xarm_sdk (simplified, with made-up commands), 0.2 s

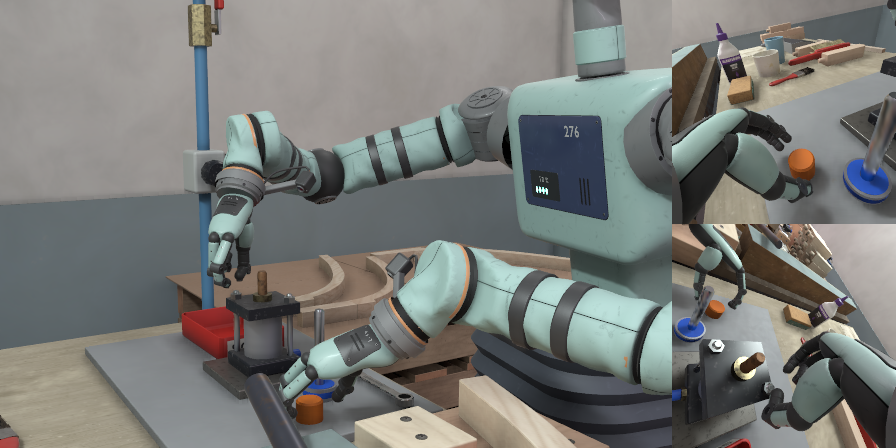R 549 -46 128, 0 0 -100, 60 80 0, 13, tips 14 22 90, 14 58 92, 5 37 62. L 494 132 40, 13 -56 -82, -97 -23 0, 47, tips 12 -9 105, 20 -69 105, 6 -69 105. Base. Camera 705 865 346, -30 -94 -15, -95 31 0
right.set_servo_cartesian([549.1, -45.5, 128.1, -179.9, -0.2, 143.0])
right.set_gripper_position(138)
right.move_thumb(13.8, 21.5, 90.1)
right.move_index(14.1, 57.9, 91.7)
right.move_middle(5.4, 36.6, 62.3)
left.set_servo_cartesian([494.2, 132.0, 39.9, -180.0, -34.9, -76.8])
left.set_gripper_position(494)
left.move_thumb(12.4, -9.4, 104.8)
left.move_index(20.4, -69.0, 105.1)
left.move_middle(5.5, -68.6, 105.3)
base.move(0.0, 0.0, 0.0)

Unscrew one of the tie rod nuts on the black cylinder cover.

right.set_servo_cartesian([549.0, -45.4, 128.2, -179.9, -0.2, 143.0])
right.set_gripper_position(136)
right.move_thumb(13.7, 21.8, 90.1)
right.move_index(13.8, 58.0, 91.7)
right.move_middle(5.4, 35.9, 62.3)
left.set_servo_cartesian([488.9, 142.5, 64.5, -180.0, -35.0, -77.8])
left.set_gripper_position(498)
left.move_thumb(12.5, -9.5, 104.8)
left.move_index(20.3, -70.1, 105.1)
left.move_middle(5.5, -69.6, 105.3)
base.move(0.1, 0.0, 0.0)
